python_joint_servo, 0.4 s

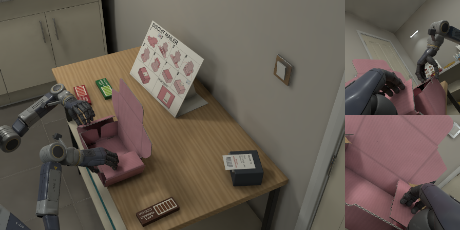R joints 35 60 -68 112 21 -88 54, 540 -110 908, 28 4 -96, 96 -2 28, 56, tips 16 18 124, 21 86 125, 4 91 125, -13 80 122, -28 82 109. L joints 27 40 -9 65 101 -95 -73, 545 149 909, 16 -82 -55, -16 53 -84, 61, tips 15 -9 124, 21 -85 125, 4 -85 125, -12 -86 121, -28 -88 109. Torso joints 459. Base. Camera 299 -1198 2092, 33 68 -65, 90 -44 0
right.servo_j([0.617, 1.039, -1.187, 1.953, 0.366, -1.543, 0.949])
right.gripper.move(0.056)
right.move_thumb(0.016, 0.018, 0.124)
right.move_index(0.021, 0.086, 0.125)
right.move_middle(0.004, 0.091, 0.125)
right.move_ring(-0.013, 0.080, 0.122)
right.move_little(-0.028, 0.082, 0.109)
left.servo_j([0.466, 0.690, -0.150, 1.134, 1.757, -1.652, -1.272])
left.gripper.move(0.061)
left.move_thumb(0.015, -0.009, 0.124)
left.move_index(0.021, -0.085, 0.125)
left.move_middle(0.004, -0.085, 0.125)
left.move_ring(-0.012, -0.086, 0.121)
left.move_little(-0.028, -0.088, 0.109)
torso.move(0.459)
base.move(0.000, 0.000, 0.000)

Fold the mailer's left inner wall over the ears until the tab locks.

right.servo_j([0.599, 1.023, -1.197, 1.919, 0.369, -1.535, 0.953])
right.gripper.move(0.040)
right.move_thumb(0.017, 0.019, 0.124)
right.move_index(0.021, 0.083, 0.125)
right.move_middle(0.004, 0.086, 0.126)
left.servo_j([0.464, 0.695, -0.150, 1.125, 1.757, -1.651, -1.273])
left.gripper.move(0.060)
left.move_thumb(0.016, -0.011, 0.124)
left.move_middle(0.004, -0.086, 0.125)
left.move_ring(-0.012, -0.085, 0.121)
left.move_little(-0.028, -0.087, 0.110)
